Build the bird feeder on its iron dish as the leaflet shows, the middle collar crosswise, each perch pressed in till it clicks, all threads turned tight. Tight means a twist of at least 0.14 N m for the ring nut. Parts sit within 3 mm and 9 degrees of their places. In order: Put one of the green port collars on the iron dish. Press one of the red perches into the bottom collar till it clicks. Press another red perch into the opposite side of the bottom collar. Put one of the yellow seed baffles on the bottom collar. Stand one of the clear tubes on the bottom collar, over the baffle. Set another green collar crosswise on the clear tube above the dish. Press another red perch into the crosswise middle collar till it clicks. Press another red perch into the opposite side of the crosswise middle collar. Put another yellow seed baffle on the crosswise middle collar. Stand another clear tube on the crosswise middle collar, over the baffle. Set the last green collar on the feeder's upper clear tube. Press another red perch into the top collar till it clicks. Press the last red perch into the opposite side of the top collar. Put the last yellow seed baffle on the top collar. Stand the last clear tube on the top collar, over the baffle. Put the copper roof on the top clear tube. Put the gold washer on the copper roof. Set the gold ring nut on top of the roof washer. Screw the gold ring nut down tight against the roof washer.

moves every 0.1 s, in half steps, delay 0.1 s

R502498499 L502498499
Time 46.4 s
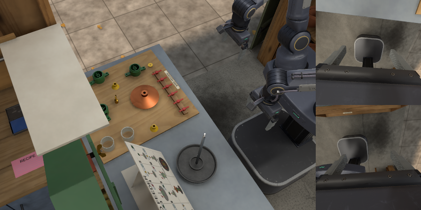C559 R580765483500600500453500588110e641685527 L596771402500600500453500588110e670689390

R502494499 L502494499
R503480501e500482500 L503480501e500482500
R503462501e500464500 L503464501e500464500
R503448501e500454500 L503450501e500454500
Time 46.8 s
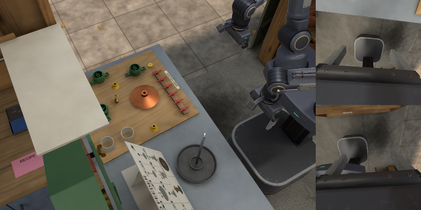C559 R579762483500600500453500588110e641684527 L596768402500600500453500588110e670687390

R504446499e500456500 L502448499e500456500
R504450499e500456500 L502448499e500456500
R502456499e498456501 L503454501e500456500
R501462502e497456499 L503462501e498456501
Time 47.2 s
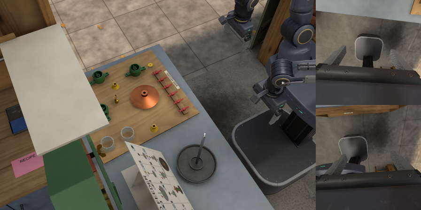C559 R580751483500600500453500588110e642675527 L596758402500600500453500588110e670678390

R503476501e495464498 L503476501e496466500
hold
hold
hold
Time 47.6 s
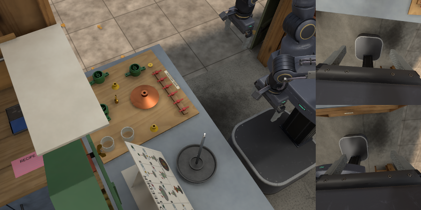C559 R580748483500600500453500588110e641668527 L596754402500600500453500588110e670671390

hold
R502498499
B501496505
B503486516
L501500502 B505472532
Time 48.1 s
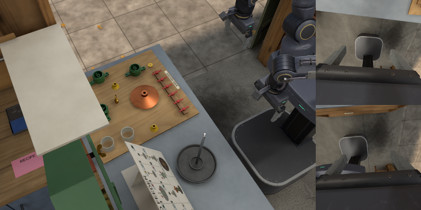C559 R579747483500600500453500588110e640668527 L596754402500600500453500588110e670671390

B509458547
B512447559
B513442565
B513440568
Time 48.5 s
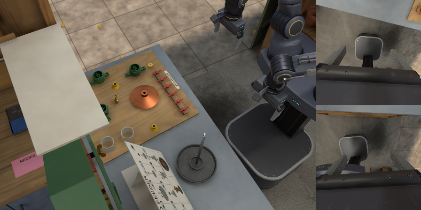C559 R567747481500600500442500581110e622668533 L594754403500600500442500581110e668671401

B514440569
B513444563
B511452553
B507464540
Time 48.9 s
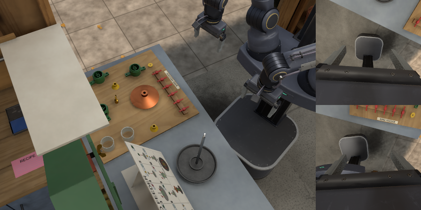C559 R548748476501600500428500569110e593668537 L589754404500600500427500569110e664671416

B504479524
hold
hold
hold
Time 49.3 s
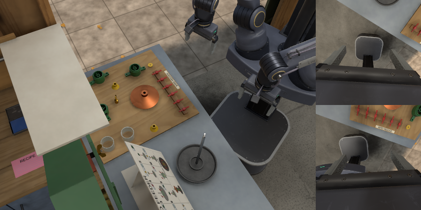C559 R541747473500600500422500563110e581668537 L588754404500600500422500563110e662671422

hold
hold
hold
hold
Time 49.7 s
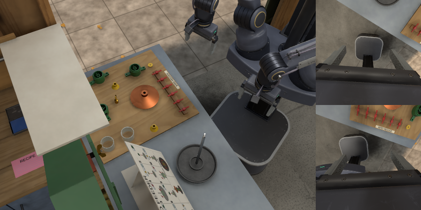C559 R541747473500600500422500563110e581668537 L588754405500600500422500563110e661671422

R492506507497502503466 L515500494
R479514517493504505500 L530500489
R459526533488508509500 L554498478
R444536543486512514500 L570498469
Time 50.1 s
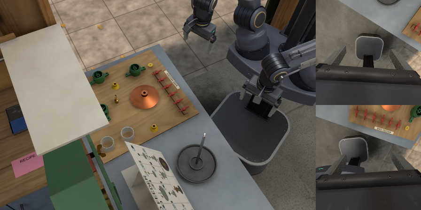C559 R539749474499600498423500564110e582668538 L591754403500600500422500563110e663671422

R429542550483514517500 L580500463
R421548556482516520500 L584500462
R418548559483516522500 L576500465
R418548559483518522500 L566500471
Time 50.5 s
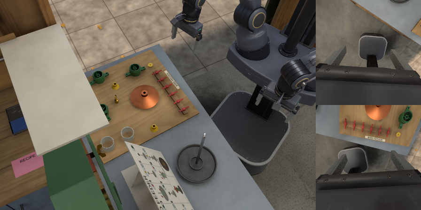C559 R524758484488598487429501571107e586667539 L606754396500600500422500563110e675669423

R417552557483518522500 L548500480
R419554552483520523500 L530498489
R421560545485524523500 L515498494
R426564537487528522500
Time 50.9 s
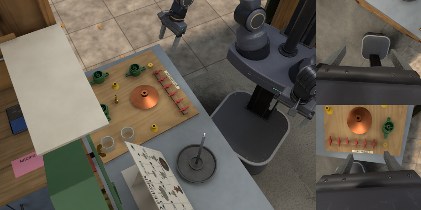C559 R506769495471593477439500579076e581668536 L616754392500600500422500563110e682668424

R436568522489532521500
R447568512491534521500
R454570498492536518500 L504500500
R462570491493536515500
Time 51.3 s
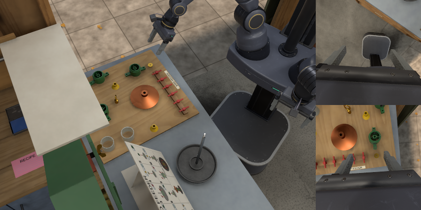C559 R492783501453586478458500591076e567671531 L616754391500600500422500563110e683668424

R466566485495536515500
R467562487497534516500
R468558489499528513500
R471554492499522509500
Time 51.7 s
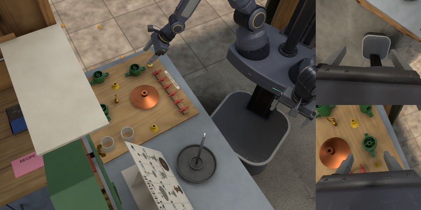C559 R484797499440579489482500598076e552679514 L616754391500600500422500563110e683668424

R477538496500512504500
R486524497
R493510498501502502500
hold
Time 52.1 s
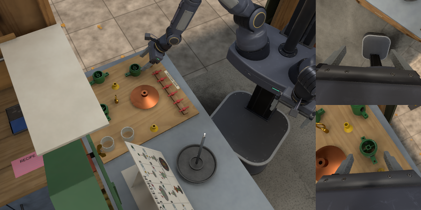C559 R478806498436577495492500600076e544687506 L616754391500600500422500563110e683668425

hold
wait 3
R504498500 L504500500
R505496502
hold
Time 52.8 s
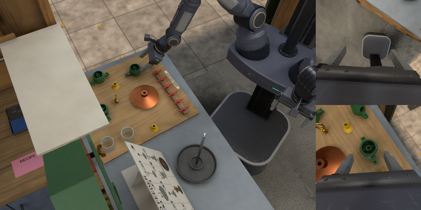C559 R478806497436577496493500600076e543688504 L616754392500600500422500563110e683668425

L504498500
hold
hold
R496506500
R489516500
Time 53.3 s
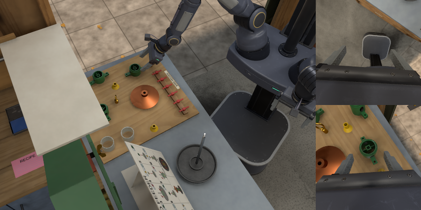C559 R478806498436577496493500600076e543687505 L617754392500600500422500563110e683668425

R480528499
R473534497498500501500
R470536499
R474532499
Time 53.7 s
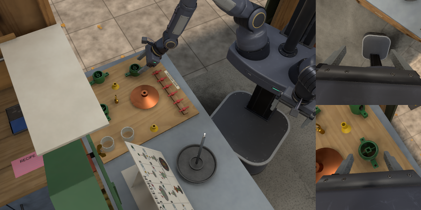C559 R474812497436577495493500600076e538693504 L617754391500600500422500563110e683668425

R480524499
R489516498500500500460
R495508498500500500460
R498502501500500500460
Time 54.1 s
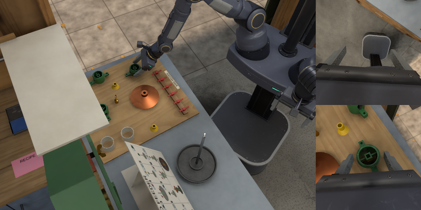C559 R469817497436577495493500600076e534698503 L617754392500600500422500563110e683668425

hold
R503498501500500500460
R504498499500500500490
R504498499500500500490
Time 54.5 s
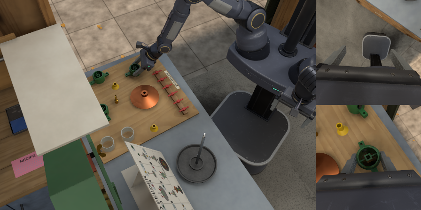C559 R469818497436577495493500600057e534699503 L617754392500600500422500563110e683668425

R503498501500500500490
hold
hold
hold
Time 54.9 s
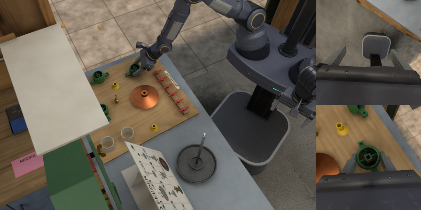C559 R469818497436577495493500600057e534699503 L617754392500600500422500563110e683668425

hold
R503484501
R504466499500498500500
R509438490501496502500
R515420477501490502500
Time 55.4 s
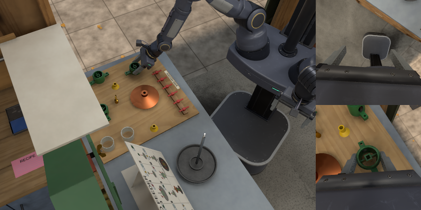C559 R469814497436577495492500600057e535697504 L617754392500600500422500563110e683668425

R525410454500482500500
R534418438500476500500
R541420427500472500500
R545420421500468500500
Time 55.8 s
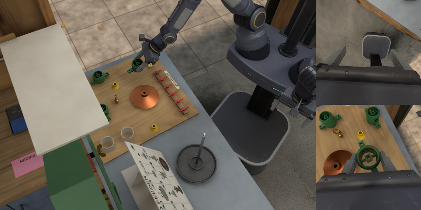C559 R474796487437577486478500598057e547684505 L617754392500600500422500563110e683668425

R544422419500468500500
R546424418500466500500
R547430416500466500500
R550432413498466501500
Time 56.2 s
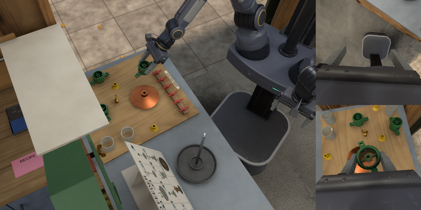C559 R483781470442577472456500590057e560675508 L617754391500600500422500563110e683668425

R551436410498464501500
R553442409500462500500
R556444404500460500500
R558450405500462500500
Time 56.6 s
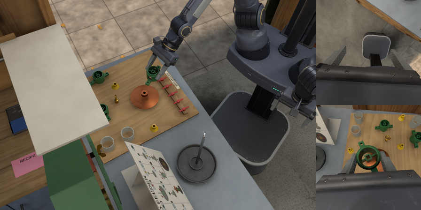C559 R494768451452577458434500575057e568670512 L617754392500600500422500563110e683668425

R559452403500462500500
R560454405500462500500
R560454405498460501500
R559452403498460501500
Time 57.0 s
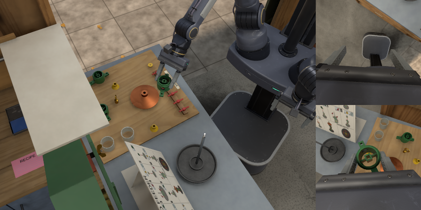C559 R505759431465577446416500554057e569670512 L617754391500600500422500563110e683668425

R558454405500460500500
R559454407500462500500
R561454406500460500500
R559454407498462501500
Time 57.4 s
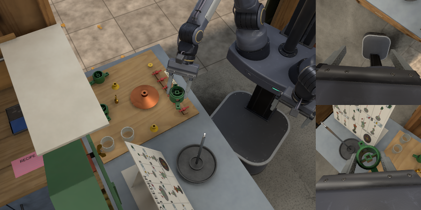C559 R517749411482577439404500528057e567671509 L617754391500600500422500563110e683668425

R559458407498464501500
R562462404500466500500
R559476407500474500500e495522429
R557490408497484499500
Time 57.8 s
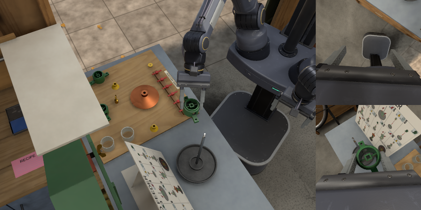C559 R529741391498577436400500503057e564674499 L617754392500600500422500563110e683668425

R551502419498492501500
R541506433
R528504455
R518502474
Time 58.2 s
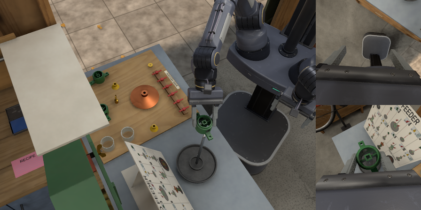C559 R538742375502577436400500497057e565678486 L617754391500600500422500563110e683668425

R510500488
hold
R504500500
hold
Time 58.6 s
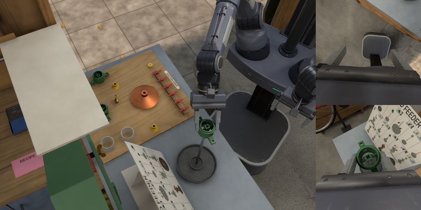C559 R539742373501577436400500497057e566679483 L617754392500600500422500563110e683668425

hold
R503508501
R502520499499502498500
R502528499
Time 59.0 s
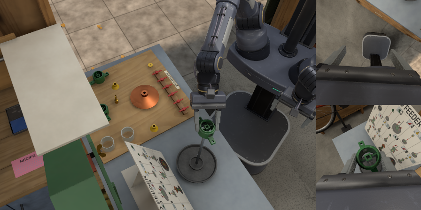C559 R539744373501577436400500498057e566679483 L617754392500600500422500563110e683668425

R503530501500500500500
R503530501
R503530501
R503528501
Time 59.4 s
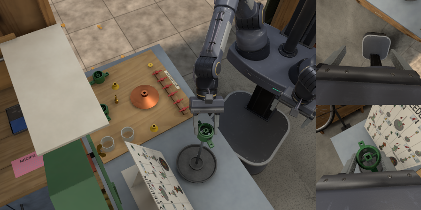C559 R539750373502576436400500498057e564681481 L617754391500600500422500563110e683668425

R504530500
R504530500
R504534500
R503546501
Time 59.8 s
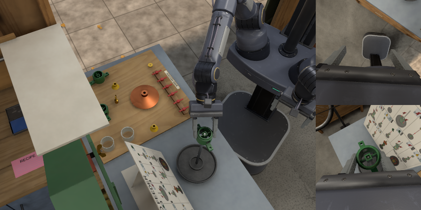C559 R539757373502576436400500498057e563682480 L617754392500600500422500563110e683668425

R503558501
R504570500
R503574501
R504574500
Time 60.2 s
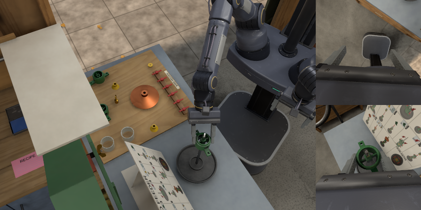C559 R539770373502577436400500498057e559686477 L617754391500600500422500563110e683668425

R503574501
R503572501
R503574501
R504576500
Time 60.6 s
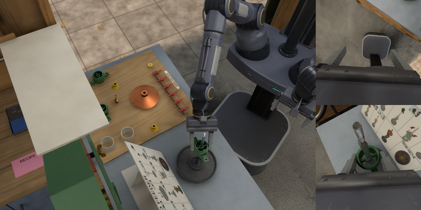C559 R539786373502577436400500498057e554693473 L617754391500600500422500563110e683668425

R504574500
R503574501
R503574501
R502570499
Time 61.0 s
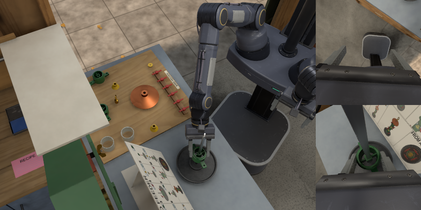C559 R539802373502577436400500498057e549702469 L617754392500600500422500563110e683668425

R503562501
R504546500
R504532500
R503522501
